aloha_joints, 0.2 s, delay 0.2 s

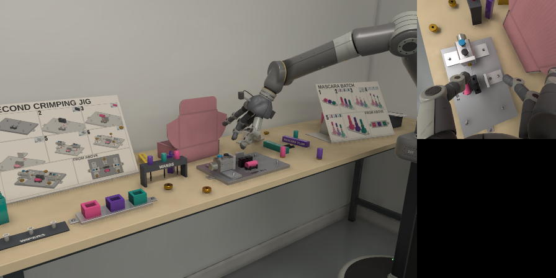R joints -3 48 -64 95 61 57 5, 627 -427 961, 47 -22 -86, -34 -94 6, 71, tips 0 -48 176, 30 125 157, 0 46 178, -30 125 157. Torso joints 690. Base. Camera 1395 465 1283, -55 -79 -27, -82 57 0
[-0.061, 0.833, -1.120, 1.664, 1.060, 1.001, 0.091, 0.46, 0.000, -0.048, 0.176, 0.030, 0.125, 0.157, 0.000, 0.046, 0.178, -0.030, 0.125, 0.157, 0.690, 0.000, 0.000, 0.000]

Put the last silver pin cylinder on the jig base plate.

[-0.118, 0.770, -1.192, 1.899, 1.366, 0.775, 0.047, 0.47, 0.000, -0.048, 0.176, 0.030, 0.125, 0.157, 0.000, 0.047, 0.178, -0.030, 0.124, 0.157, 0.690, 0.000, 0.000, 0.000]
